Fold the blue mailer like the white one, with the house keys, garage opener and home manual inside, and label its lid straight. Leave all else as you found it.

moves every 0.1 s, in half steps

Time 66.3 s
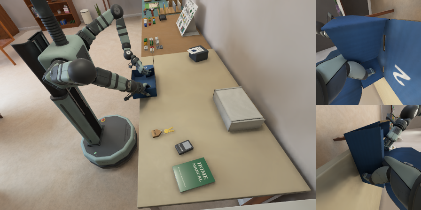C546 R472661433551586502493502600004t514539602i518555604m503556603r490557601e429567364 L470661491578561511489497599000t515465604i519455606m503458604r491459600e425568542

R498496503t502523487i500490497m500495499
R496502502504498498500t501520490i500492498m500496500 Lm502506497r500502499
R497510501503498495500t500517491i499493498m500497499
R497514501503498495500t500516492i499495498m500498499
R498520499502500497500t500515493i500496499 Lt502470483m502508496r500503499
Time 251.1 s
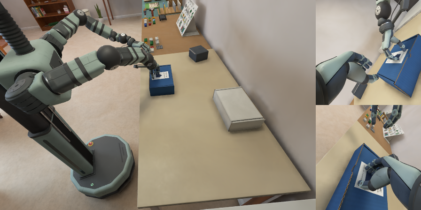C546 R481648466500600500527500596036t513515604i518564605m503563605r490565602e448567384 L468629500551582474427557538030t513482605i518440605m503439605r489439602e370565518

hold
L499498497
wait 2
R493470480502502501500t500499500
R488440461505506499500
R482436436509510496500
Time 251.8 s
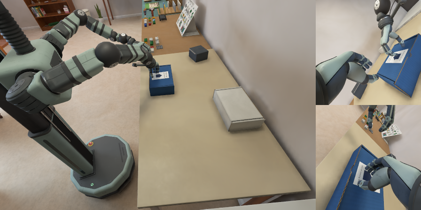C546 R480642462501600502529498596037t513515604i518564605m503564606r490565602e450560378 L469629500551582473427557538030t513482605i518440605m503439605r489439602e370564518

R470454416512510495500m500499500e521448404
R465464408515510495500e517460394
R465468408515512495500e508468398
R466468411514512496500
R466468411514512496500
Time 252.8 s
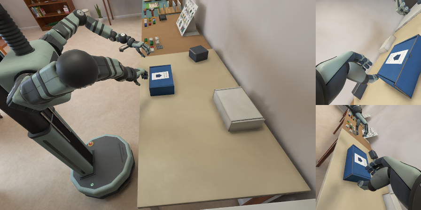C546 R466625422513596523545474586037t513515604i518564605m503563606r490565602e449545331 L468628499551582474427557538030t513482605i518440605m503439605r489439602e370565518

R499502502499500502500
R498500499
hold
hold
hold
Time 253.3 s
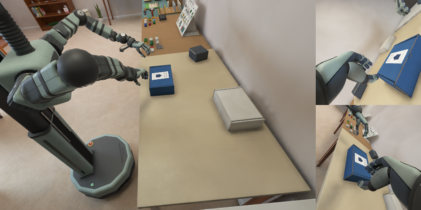C546 R466625423512597523545474586037t513515604i518564605m503563606r490565602e449544331 L468628499551582474427557538030t513482605i518440605m503439605r489439602e370565518

hold
hold
hold
hold
hold
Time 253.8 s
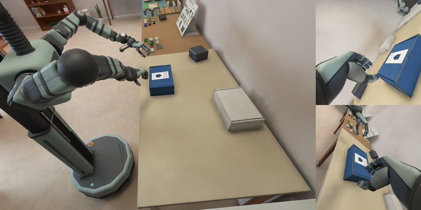C546 R466625423512597523545475586037t513515604i518564605m503563606r490565602e449544332 L468629500551582474427557538030t513482605i518440605m503439605r489439602e370565518

hold
hold
hold
hold
hold
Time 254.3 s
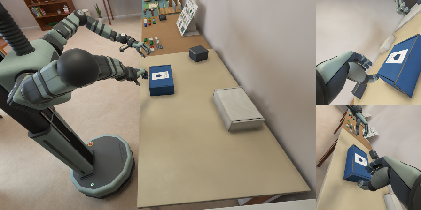C546 R466625423512597523545475586037t513515604i518564605m503563606r490565602e449544332 L468629499551582474427557538030t513482605i518440605m503439605r489439602e370565518

done
